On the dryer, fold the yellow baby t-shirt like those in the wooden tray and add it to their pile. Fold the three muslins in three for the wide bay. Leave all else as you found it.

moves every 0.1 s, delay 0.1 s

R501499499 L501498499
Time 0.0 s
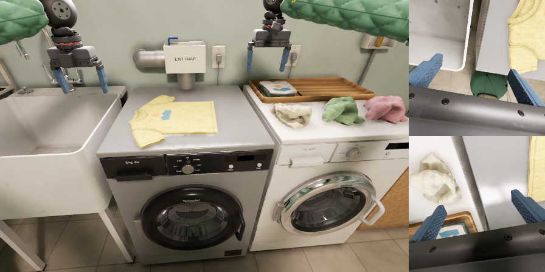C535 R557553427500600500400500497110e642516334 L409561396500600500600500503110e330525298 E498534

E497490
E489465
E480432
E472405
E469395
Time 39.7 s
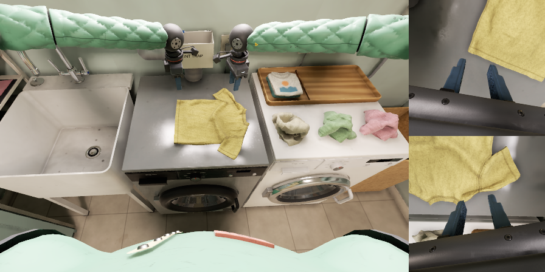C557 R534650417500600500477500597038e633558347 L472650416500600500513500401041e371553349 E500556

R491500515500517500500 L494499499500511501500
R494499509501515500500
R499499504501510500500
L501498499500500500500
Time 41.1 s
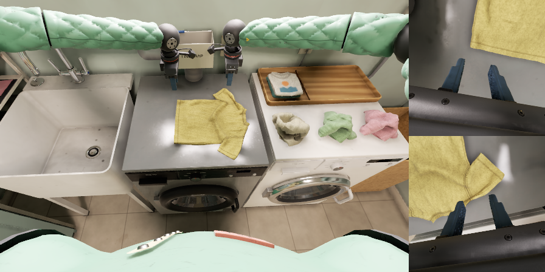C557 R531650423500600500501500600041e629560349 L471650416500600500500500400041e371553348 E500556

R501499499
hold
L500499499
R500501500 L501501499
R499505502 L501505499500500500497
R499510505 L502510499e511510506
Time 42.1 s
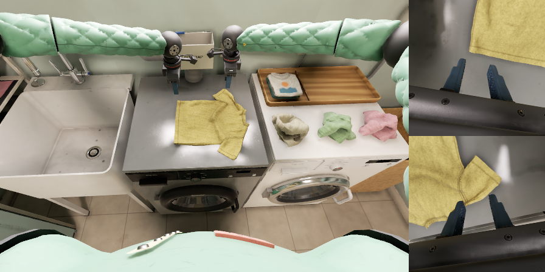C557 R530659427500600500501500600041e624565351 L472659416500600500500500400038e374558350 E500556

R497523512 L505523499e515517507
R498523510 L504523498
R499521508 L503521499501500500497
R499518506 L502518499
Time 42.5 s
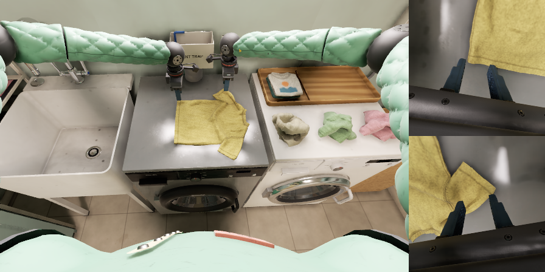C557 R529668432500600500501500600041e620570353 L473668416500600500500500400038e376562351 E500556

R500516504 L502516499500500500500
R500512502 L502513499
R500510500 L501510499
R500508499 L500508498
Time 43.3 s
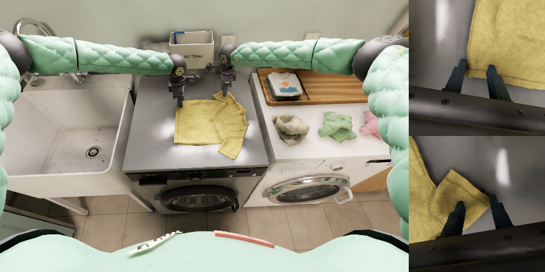C557 R529680434500600500501500600041e615577353 L474680416500600500500500400035e379569351 E500556

R501502499500500500497 L500502499
L500501499
hold
hold
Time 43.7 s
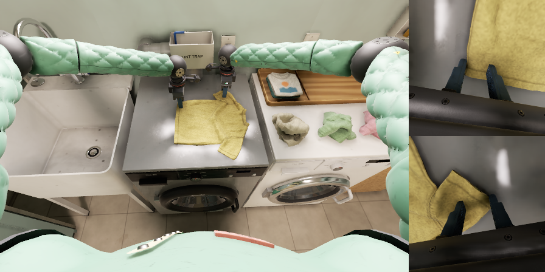C557 R529681435500600500501500600038e615577354 L474681416500600500500500400035e379570352 E500556

hold
hold
R501501497500500500496 L500501498501500500494
R501501496500500500490 L500501496501500500490
R501501495 L500501495
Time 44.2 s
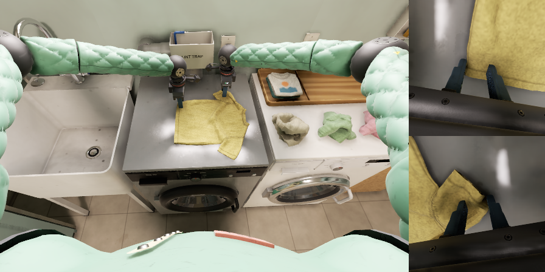C557 R529681434500600500501500600028e616577354 L474681416500600500500500400035e379570352 E500556

R501501495500500500493 L500501495500500500490e507504503
R501501494 L500501494e505503502
R500501494500500500494 L500501494
R500501494 L500501494500500500490
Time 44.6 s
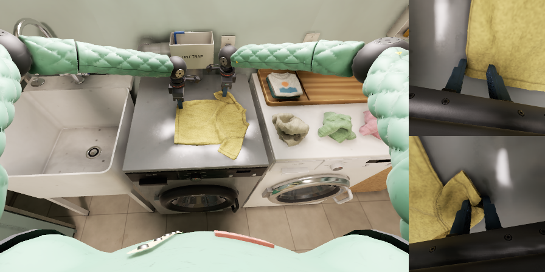C557 R529681433500600500501500600015e617577353 L474681414500600500500500400025e379569351 E500556

R500501494500500500492 L500501495500500500490
R501501493 L500501495500500500490
R501501492 L500501494500500500493
hold
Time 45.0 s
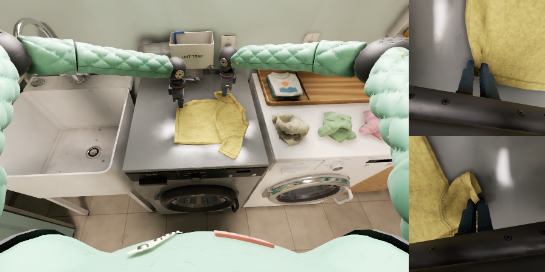C557 R529681431500600501501499600004e618577353 L474681413500600500499500400006e378569351 E500556

R500501496 L499501497500500500497
hold
R501501498499500500495
R501501498 L500501498
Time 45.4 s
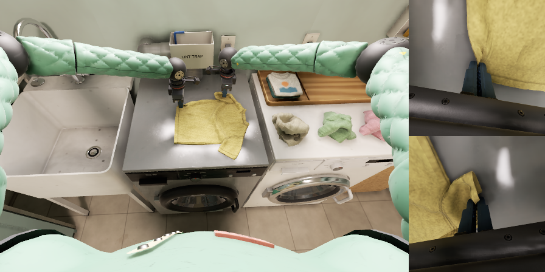C557 R529681430500600501501499600004e618577353 L474681412500600500499500400003e378569351 E500556

hold
hold
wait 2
R500496498e491500504 L500498498
R500490497e494497503 L500496498
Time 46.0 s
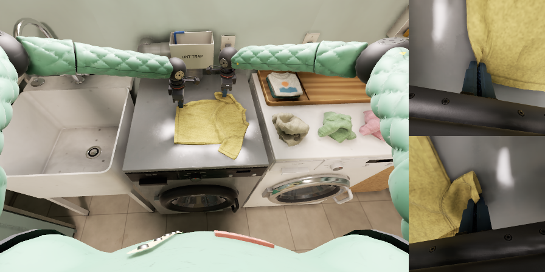C557 R529681430499600500501500600003e618576353 L474681412500600500499500400003e378569351 E500556

R500484496503500500500 L500493498503500500500
R501481494506500500500 L500491497506500500500
R501479491508500500500 L500490496508500500500
R500479488508500500500 L500490495509500501500
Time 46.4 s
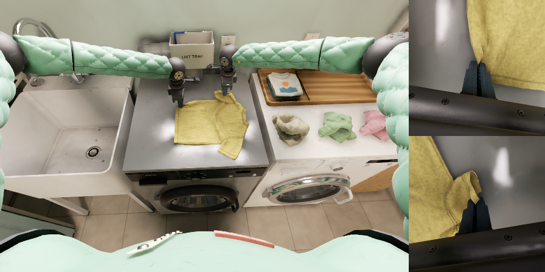C557 R529675428500600505501495600003e623571351 L474678411500600505499505400003e375567349 E500556

R500479485509500500500 L500490495509500501500
R499481483509500500500 L500491495509500500500e499496500
R500482480509500500500 L500491495509500500500
R500484477509500500500 L500491494510500500500
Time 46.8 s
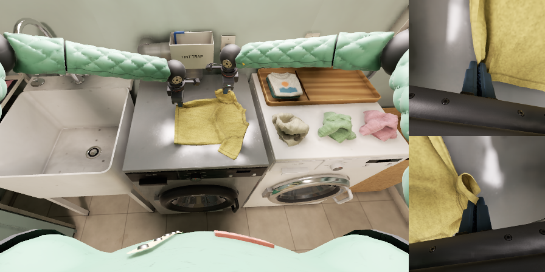C557 R529668424500599517501483599003e628567349 L474675410500599516499516401003e373565349 E500556

R500486473509500500500 L500493492510500500500
R499488471509500500500 L500494492509500500500
R499492470509500500500 L500495492509500500500
R499496469509500500500e507503495 L501497491510500500500
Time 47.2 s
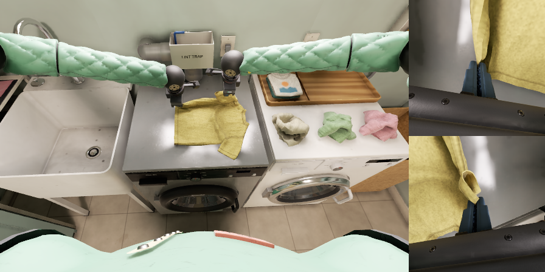C557 R528662412500595531501469595003e637565344 L474672408500595531499531405003e369564346 E500556

R500501470509500500500e506506495 L500499491510500500500
R500504470509500500500e507510494 L500500492509500500500
R500507472509500500500e503515495 L500500493509500500500
R500510474510500500500e502515496 L500502493510500500500
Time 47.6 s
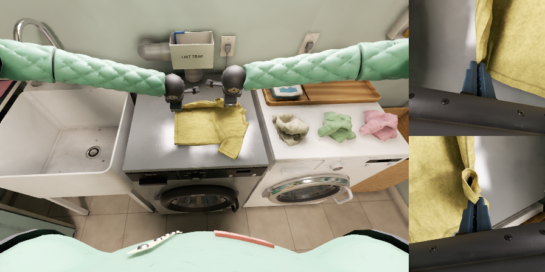C557 R528662400500590543500457590003e641567341 L474672405500590543499543410003e366566345 E500556

R500512478510500500500e500519496 L500503493510500500500
R499512481510500500500e498520497 L500504494510500500500
R499514484509500500500 L500504496510500500500
R500515487510500500500 L500505496509500500500e504513500
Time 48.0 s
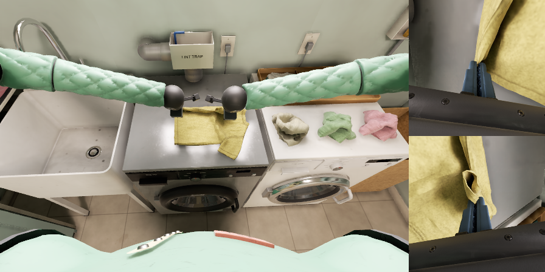C557 R528668392500583555501445583003e642574339 L474674403500583556499556417003e365571343 E500556

R500515490510500500500 L500505497509500500500e504512500
R497513493510500500500e492515502 L500503498509500500500e504512500
R490511493508500501500e474487521 L500502498508500500500
R489509493506500501500e457455538 L500502498507500500500
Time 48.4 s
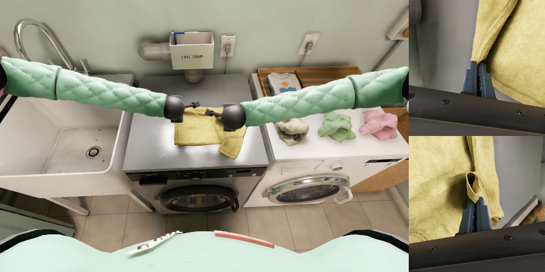C557 R527674388500575566501434575003e638577341 L474676402500576565500565424003e365575342 E500556

R498504499505500499500e447433543 L499501499506500500500
R510502503504501498500e454440532 L499501499504500500500
R510499503e473463517
L501498498501500500500
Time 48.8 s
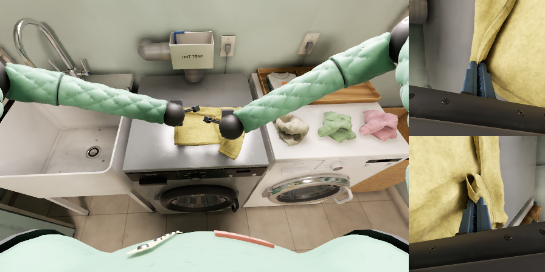C557 R528676388500570571500429570003e623554354 L474677402500571570500570429003e366577342 E500556

hold
hold
hold
hold
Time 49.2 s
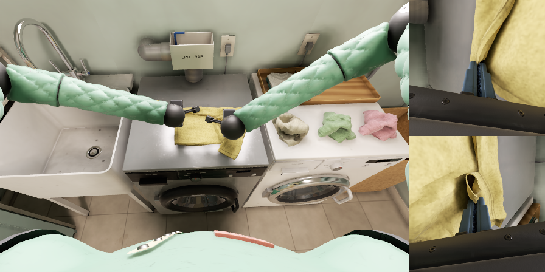C557 R528677388501571571501429571003e622555354 L474677402500571571500571429003e365578342 E500556

hold
R500498499500500500510 L500498499500500500510
hold
R501497498 L501497498
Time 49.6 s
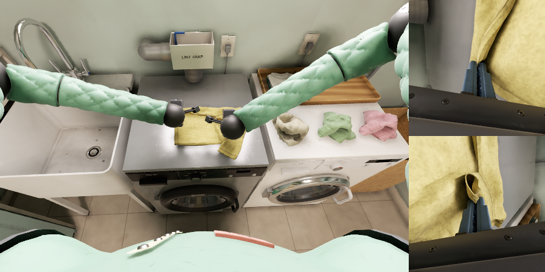C557 R528677388501571571501429571005e622554354 L474677402500571571500571429008e365578342 E500556

R501497497500500500507 L501497497500500500507
R500496497 L501497496
R500497496 L500497496
R500497494e497498502 L500497495
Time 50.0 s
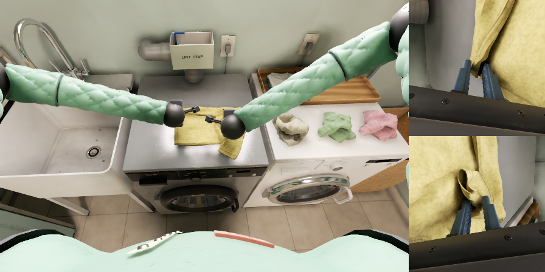C557 R528676388501571571500429571020e622554354 L474677401500571571500571429020e365578342 E500556

R501498492e493497503 L500498492
R500497489e485489507 L500498488
R500498485500500500503e478482510 L500497486501500500503
R500499483e472482511 L500500483
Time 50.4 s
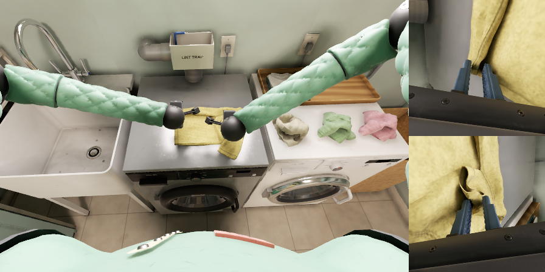C557 R528675384500571571501429571020e617549356 L474676397500571571500571429020e364578341 E500556

R500496483500500500504e471477511 L500497483500500500500
R500498482e471481510 L500498482
R501497483499500500503e477485507 L500497483499500500504
R503496484494500500500e500492499 L499497484494500500500
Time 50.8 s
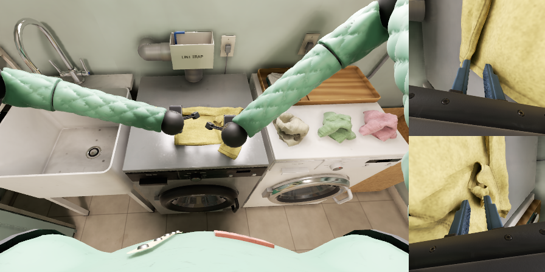C557 R528675377500571571501429571027e607541360 L474676391500571571500571429027e363579339 E500556

R505493483488500500503e521494492 L498492484489500500503
R510490483485500500500e535495486 L495488485486500500500
R513485483485500500503e537494483 L492484484485500500503
R514483483485500500500e539493481 L489481484484500501500
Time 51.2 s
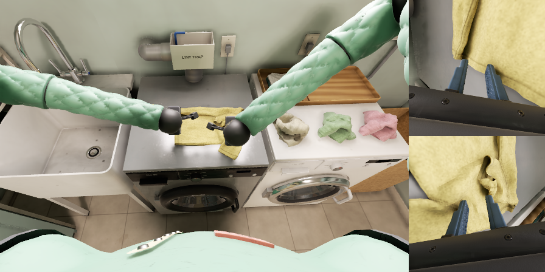C557 R530673371500580560500440580030e616539357 L473674385501579561500561421030e361574339 E500556

R515481483485500500503e538490480 L487479484484500500503
R516483482485500500500e535492480 L487481484484500500500
R516484483485500500500e532495480 L487483484485500500500
R517486483486500500500e533500479 L487484483486500500500
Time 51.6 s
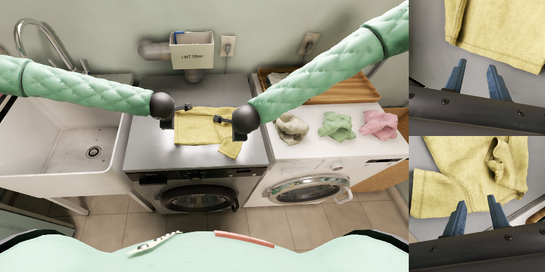C557 R536665364500592540500460592036e635534346 L467665378500592539499539408036e353561335 E500556

R518488482487500500500e533506478 L487487482487500500500
R522488481488500500500e538513473 L487487481488500500500
R524489481488500500503e540518470 L486488480488500500500
R523490481488500500500e535516472 L486489481488500500500
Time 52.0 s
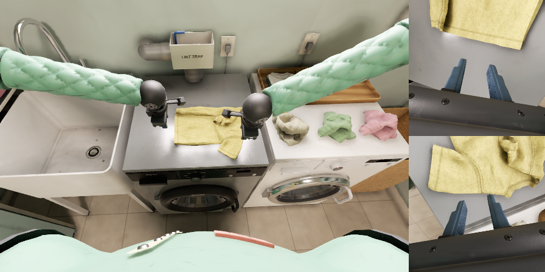C557 R544660357500598522500478598036e651538334 L461660371501598522500522402036e347556331 E500556

R520490483488500500504e529516475 L487490483487500501500
R515492486488500500500e520517481 L490493487488500501500
R510495490488500500500e514517487 L493495491489500500500
R505498495 L496498495493500500500
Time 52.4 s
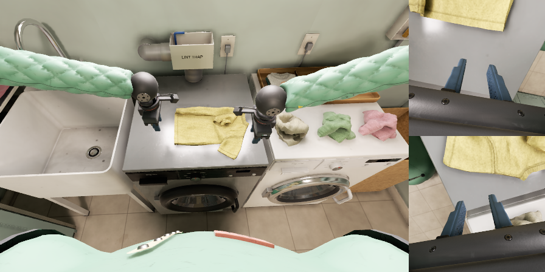C557 R552657351500600505500495600040e662545325 L456657365500600505499505400036e344553329 E500556

L499498498497500500500
R500499499500500500500
hold
hold
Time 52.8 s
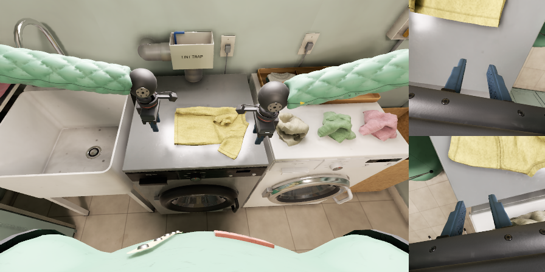C557 R553656350500600500500500600040e663545324 L455656364500600500499500400036e344552328 E500556

hold
L499499499
L499500499
hold
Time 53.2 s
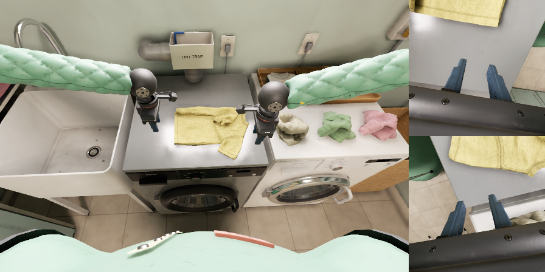C557 R553656350500600500500500600040e663545324 L455656365500600500499500400036e344553328 E500556

hold
hold
R498501498 L501500499505500500500
R495504497500500500497 L503501499510500500497
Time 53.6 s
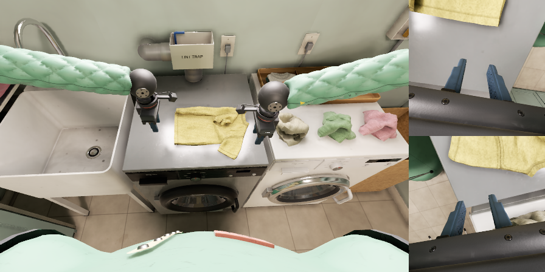C557 R552657350500600500500500600040e662545324 L455657365500600502499502400036e344553328 E500556

R491507495 L505504496512500500500
R487510494 L507507495512500500500
R484514493 L509510493512500500500
R482516493 L511511492512500500500
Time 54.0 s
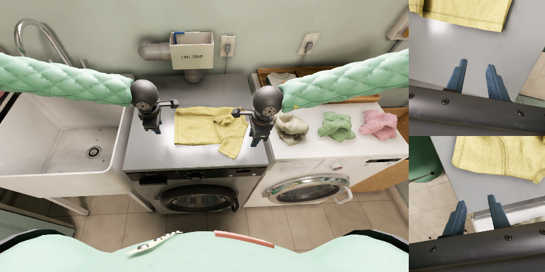C557 R547661348500600500500500600037e658549329 L458660363500598520499520402033e344557328 E500556

R480517492 L513513490512500500500
R479517492500500500496e477514520 L514513490512500500500e513517511
R479517491e476514520 L516514488513500500500
R481516493 L516513488513500500497
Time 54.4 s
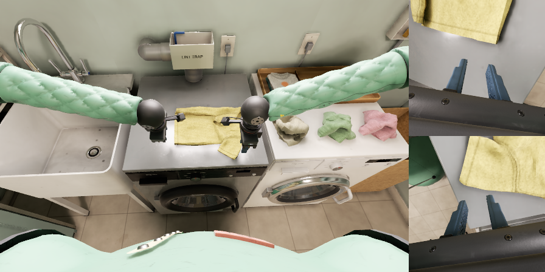C557 R539669345500600500500500600033e650555336 L464666359500593536500536407033e349564332 E500556

R484515493 L515514487512500500500
R486512494500500500497 L515513488512500500500
R489508495 L514511490512500500500
R493505496 L513510490512500500500
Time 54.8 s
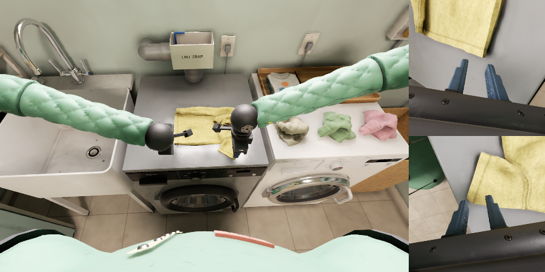C557 R533675343500600500500500600030e644560341 L470672355500586552500552414030e355575335 E500556

L511509491513500500500
L510507493513500500500
L507503496512500500497e512516505
R500499499 L505501497511500500500e510512504
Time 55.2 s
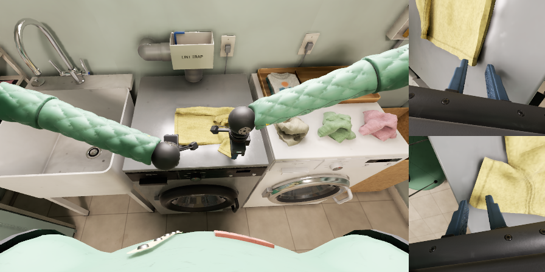C557 R532675343500600500500500600030e643561341 L474675353500576565500565424030e359583336 E500556

L502500498507500500500
hold
hold
hold
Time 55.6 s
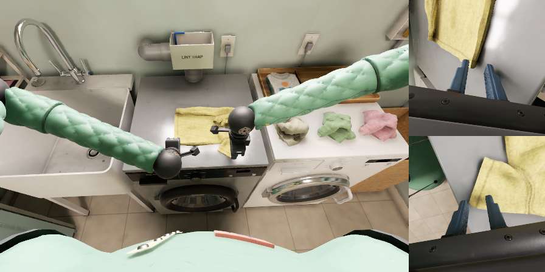C557 R532675343500600500500500600030e643561341 L474675352500571571500571429027e362587337 E500556

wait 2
R500500499 L500501502
R500502499 L500503504
R500504499 L500504507
R499506499 L501504508
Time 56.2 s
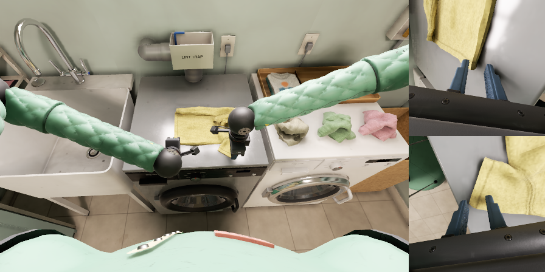C557 R532676343500600500500500600030e643562341 L474677354500571571500571429027e362587337 E500556

R499507499 L500502509
R499507500 L500500508
R500507500 L500499510
R500506499 L500499509e502494504
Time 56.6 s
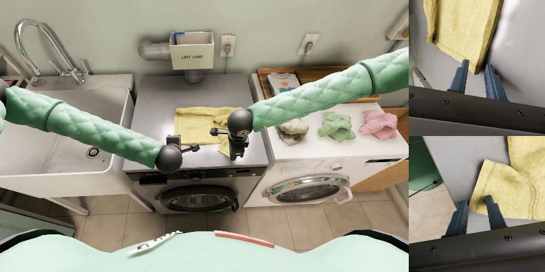C557 R532679343500600500500500600030e642563342 L474677358500571570500570429027e362587337 E500556

R500505499e496502503 L500499507
R500503499 L500499505
hold
hold
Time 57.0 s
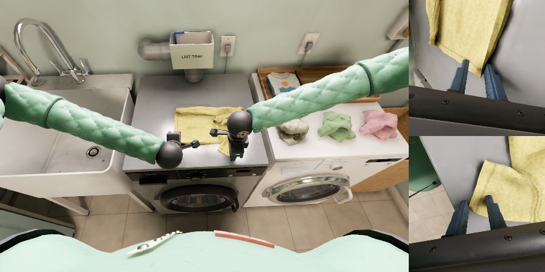C557 R532681344500600500501500600030e641564342 L474677361500571571500571429027e362585338 E500556

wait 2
R500501500500500500493 L500500498500500500495
R500501502500500500490 L500501497500500500489
R500501503500500500490 L500502496
R500501503500500500490 L500502496500500500495
